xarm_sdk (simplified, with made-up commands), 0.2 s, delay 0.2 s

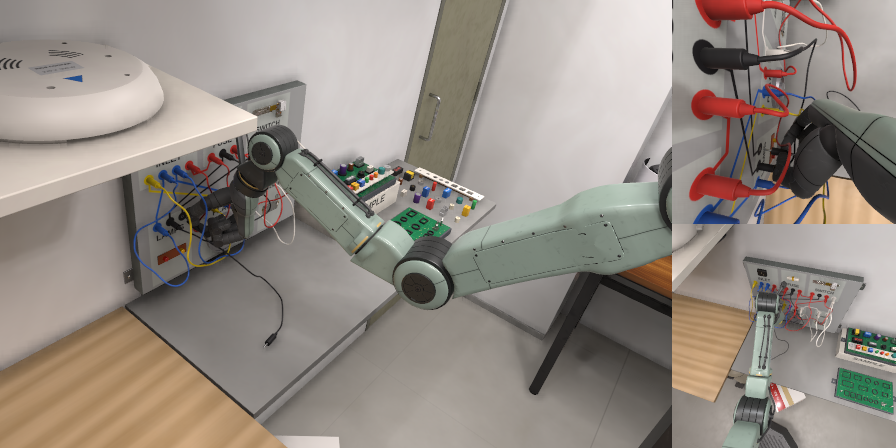R 571 584 172, 8 86 -50, 24 -51 -83, 0, tips 22 42 129, 25 67 131, 8 54 78, -14 51 69. Base. Camera -302 610 790, 78 -29 -55, -26 -96 13
arm.set_servo_cartesian([570.7, 583.6, 172.4, -121.2, -14.3, 3.3])
arm.set_gripper_position(0)
arm.move_thumb(22.4, 42.1, 129.2)
arm.move_index(25.1, 66.9, 131.1)
arm.move_middle(8.2, 53.8, 77.5)
arm.move_ring(-13.7, 50.7, 68.8)
base.move(0.0, 0.0, 0.0)

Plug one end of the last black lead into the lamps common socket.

arm.set_servo_cartesian([572.2, 585.8, 172.2, -121.2, -14.3, 3.4])
arm.move_thumb(22.5, 45.3, 127.9)
arm.move_index(25.6, 63.7, 129.7)
arm.move_middle(8.2, 52.9, 79.8)
arm.move_ring(-13.7, 50.5, 71.1)
base.move(0.1, 0.0, 0.0)
